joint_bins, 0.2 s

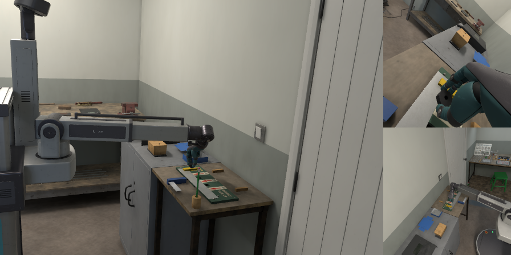R joints 13 89 251 36 -99 -105, 739 -52 75, 0 0 -100, -8 100 0, 26, tips 15 26 122, 24 66 123, 6 68 123, -8 28 65, -17 31 57. Torso joints 688. Base. Camera -11 -1730 739, 39 89 -24, 92 -38 7

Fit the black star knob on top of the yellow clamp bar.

115 128 153 120 104 91 31 128 128 128 128 128 128 128 128 128 128 128 128 128 128 128 128 128 128 128
